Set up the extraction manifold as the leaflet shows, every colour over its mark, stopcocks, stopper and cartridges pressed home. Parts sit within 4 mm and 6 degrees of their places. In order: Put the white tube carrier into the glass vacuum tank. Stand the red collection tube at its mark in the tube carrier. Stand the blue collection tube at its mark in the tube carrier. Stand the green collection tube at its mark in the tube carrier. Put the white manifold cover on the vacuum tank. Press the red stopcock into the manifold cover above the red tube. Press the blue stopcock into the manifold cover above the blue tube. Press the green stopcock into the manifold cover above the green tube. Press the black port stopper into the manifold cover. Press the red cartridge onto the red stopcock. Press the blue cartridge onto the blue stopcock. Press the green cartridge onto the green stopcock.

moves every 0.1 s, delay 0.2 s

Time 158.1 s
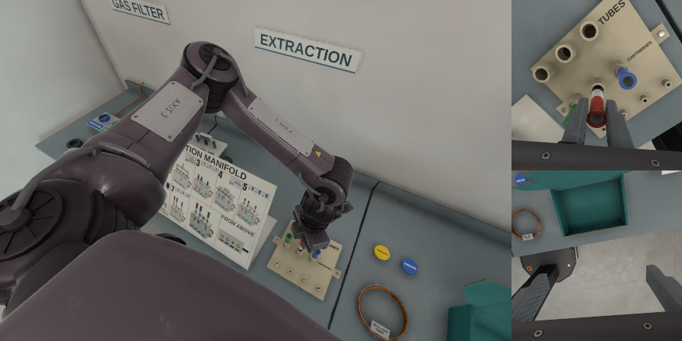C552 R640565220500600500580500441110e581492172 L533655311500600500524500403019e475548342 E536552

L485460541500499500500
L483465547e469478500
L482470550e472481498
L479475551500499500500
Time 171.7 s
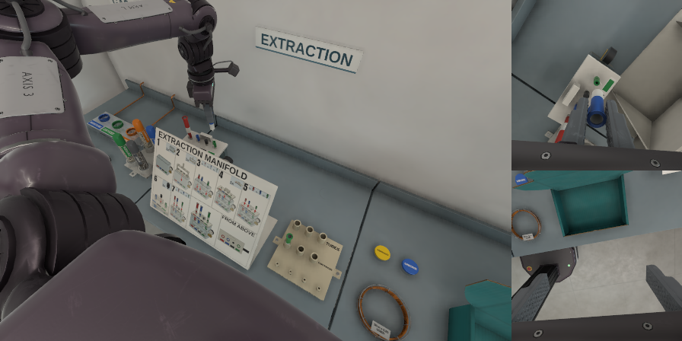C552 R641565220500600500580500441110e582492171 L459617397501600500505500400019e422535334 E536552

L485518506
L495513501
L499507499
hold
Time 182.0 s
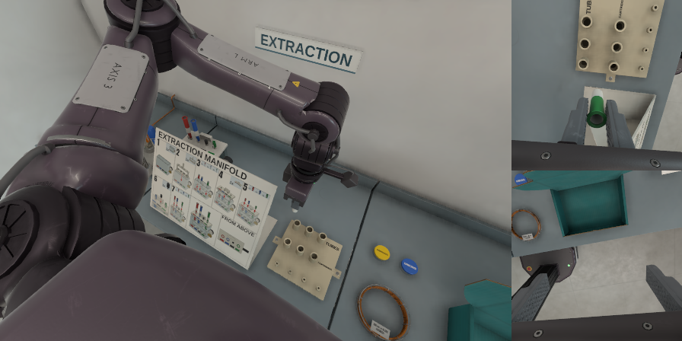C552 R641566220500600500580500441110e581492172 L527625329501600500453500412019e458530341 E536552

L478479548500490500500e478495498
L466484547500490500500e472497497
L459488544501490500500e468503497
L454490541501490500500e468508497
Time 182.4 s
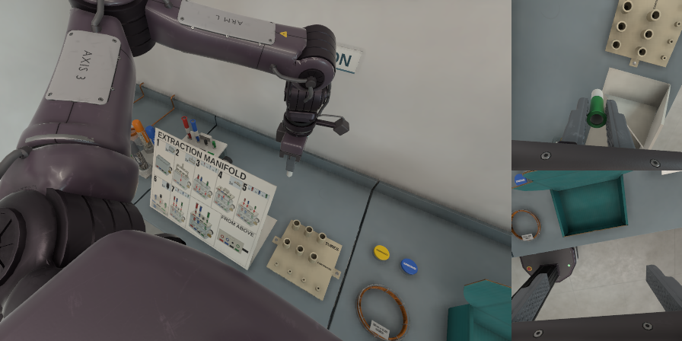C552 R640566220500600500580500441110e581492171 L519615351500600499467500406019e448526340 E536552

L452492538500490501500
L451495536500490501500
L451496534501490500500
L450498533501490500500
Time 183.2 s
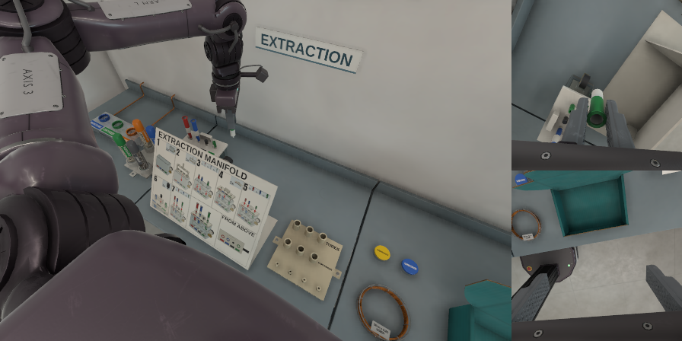C552 R641565220500600500580500441110e582492171 L477612384500600499497499400019e424533335 E536552

L470524519501495501500
L482525511501497501500
L493521504501498500500
L498513500
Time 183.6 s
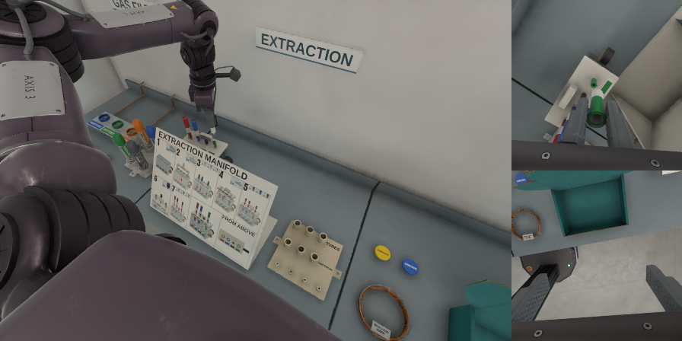C552 R641565220500600500580500441110e582492171 L464622393500600500504500400019e422536334 E536552

L500506498500499500500
hold
hold
hold
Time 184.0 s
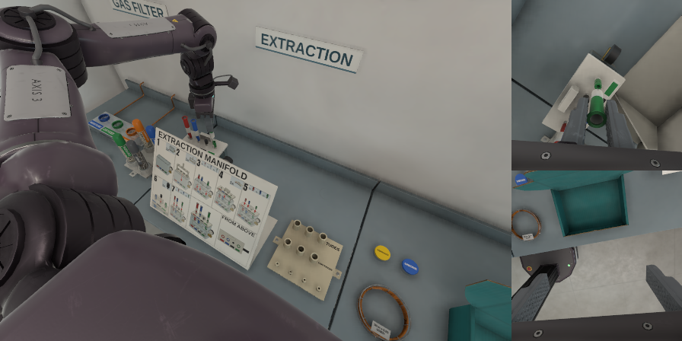C552 R641565220500600500580500441110e581492171 L463626394500600500506500400019e422538335 E536552

hold
hold
L501499498
hold
L500499498
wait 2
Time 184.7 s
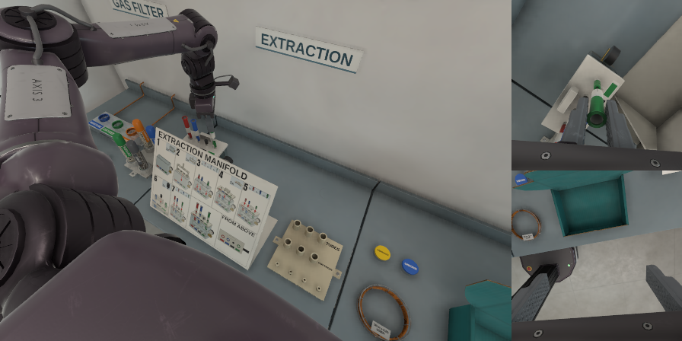C552 R641565220500600500580500441110e582492171 L464626394500600500506500400019e422538335 E536552

L500502499
L500504499
L500506499500501499500
L499506499
L498508499
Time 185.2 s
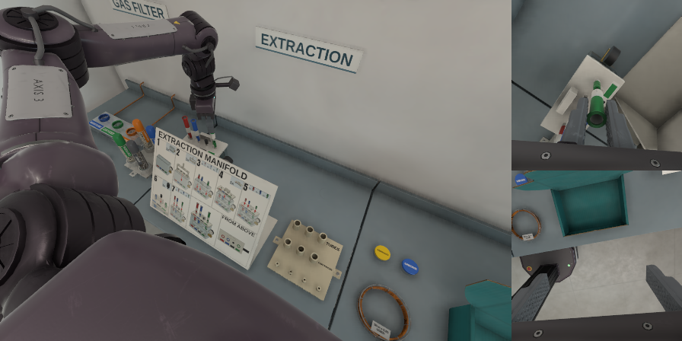C552 R641565220500600500580500441110e582492171 L464627394500600500505500400019e423539335 E536552

L498509499
L498510498
L497514498500500501500
L496516499
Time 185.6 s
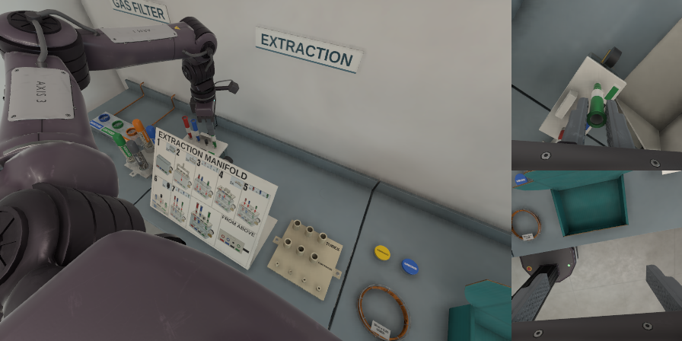C552 R641565220500600500580500441110e582492172 L464630394501600500505500400019e423540336 E536552

L495518499
L495515498
hold
hold
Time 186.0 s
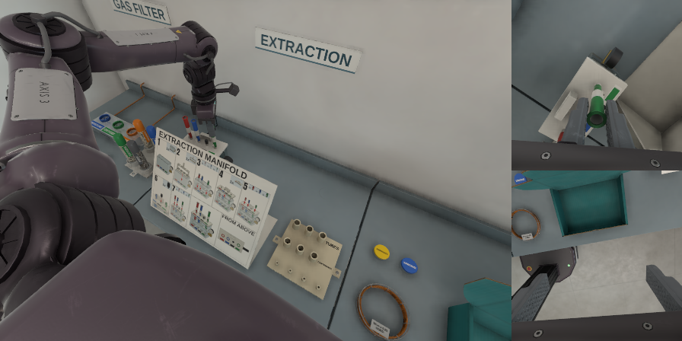C551 R641566221500600500580500441110e582492173 L464631395501600501505501400019e423540337 E536552

L497508499
L499501499498500501510
L500500498499500500508
L500499498
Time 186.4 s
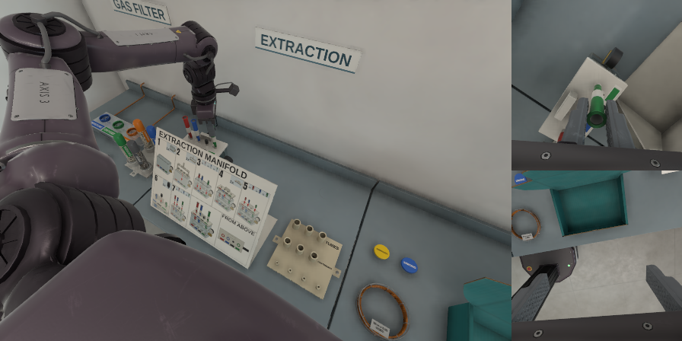C552 R641565221500600500580500441110e582492173 L464631395500600501505501400019e423540337 E536552

hold
hold
hold
hold
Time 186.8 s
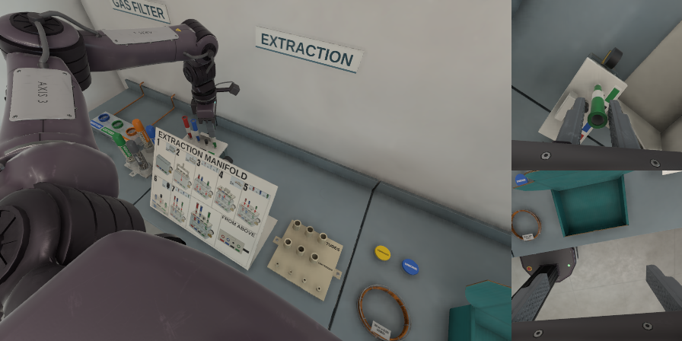C552 R641565220500600500580500441110e582492171 L464631394501600500505500400027e423540335 E536552

L499497499
L499493499
L499484499
L500475498500500500540
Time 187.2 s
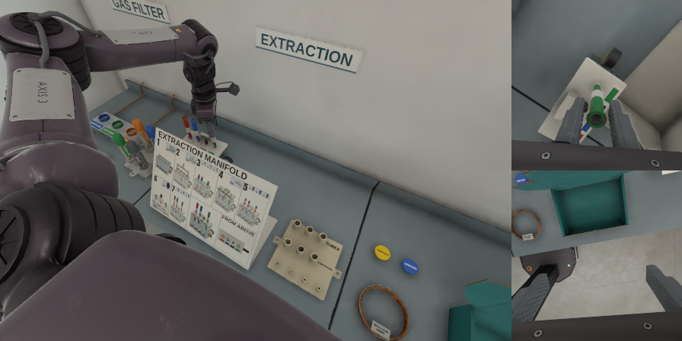C552 R641565220500600500580500441110e581492171 L464630394501600500505500400027e422539335 E536552

L504468496500500500540
L509466494500500500540
L522472488500500500540
L535480481500500501535e515486504
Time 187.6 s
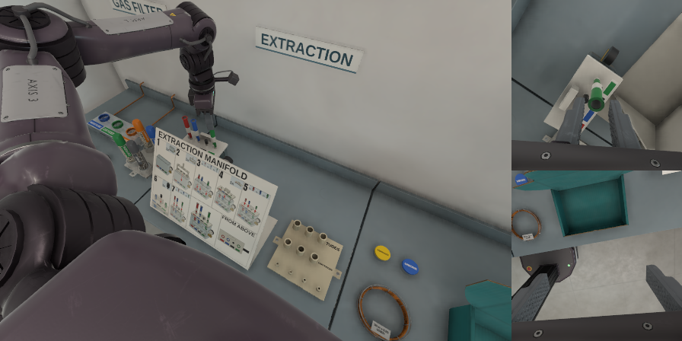C552 R641565220500600500580500441110e582492171 L465619393501600500505500400028e422536334 E536552

L543484477e520485506
L546486476e522484505
L540490479e522484504
L530492484e520489504
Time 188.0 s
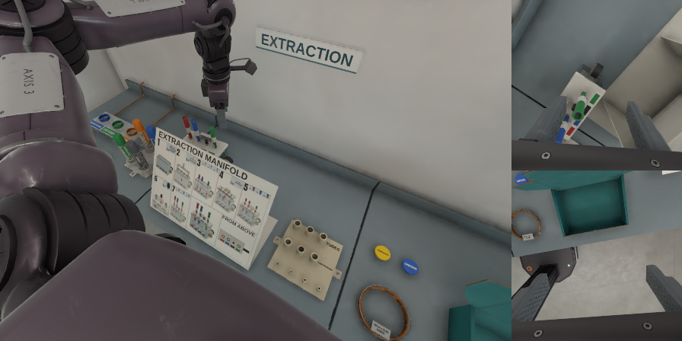C552 R641565220500600500580500441110e582492171 L481610385500600500505500400068e429530336 E536552

L517496489e512496503
L506498495e507499502
L501499498e504499501
hold
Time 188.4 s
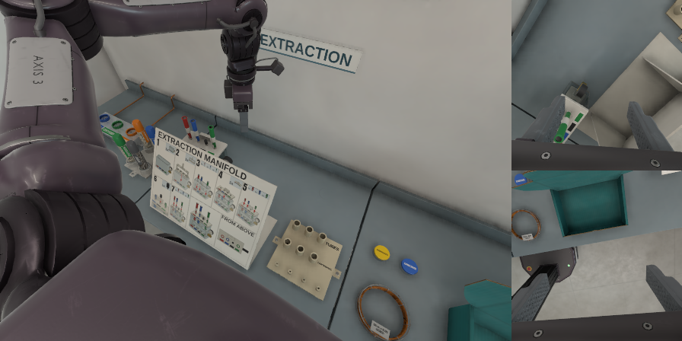C552 R641566220500600500580500441110e581492172 L492607379500600500505500400070e433527337 E536552

hold
hold
hold
hold
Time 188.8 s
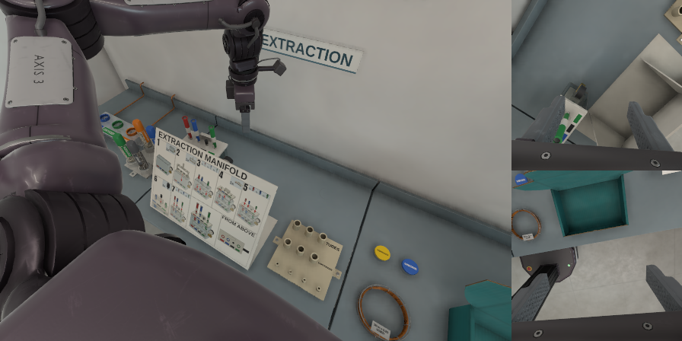C552 R641565220500600500580500441110e581492171 L493607379500600500505500400070e433527336 E536552

hold
L498500500
hold
hold
hold
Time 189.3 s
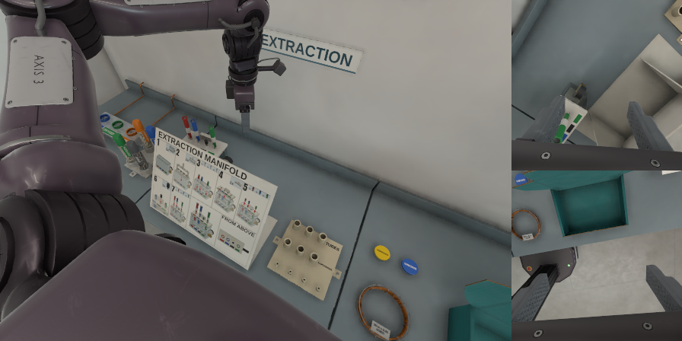C552 R641565220500600500580500441110e581492171 L493607379500600500505500400070e433527336 E536552

hold
hold
hold
hold
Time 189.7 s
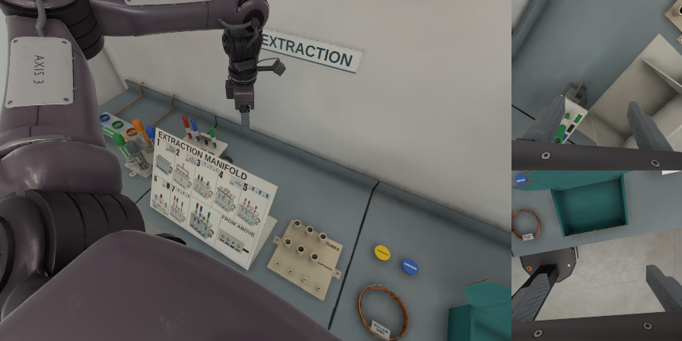C552 R641565220500600500580500441110e581492171 L493607379500600500505500400070e433527336 E536552

hold
hold
hold
hold
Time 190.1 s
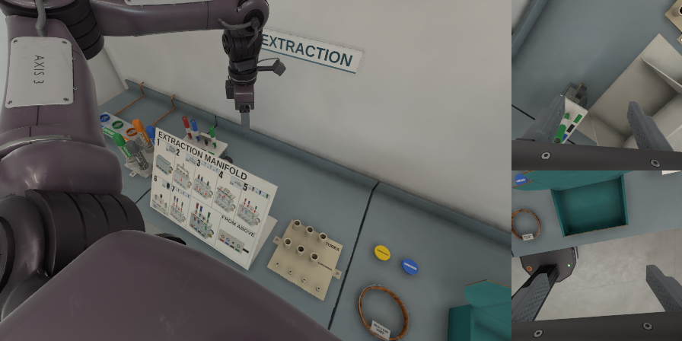C552 R641565220500600500580500441110e581492171 L493607379500600500505500400070e433527336 E536552

done
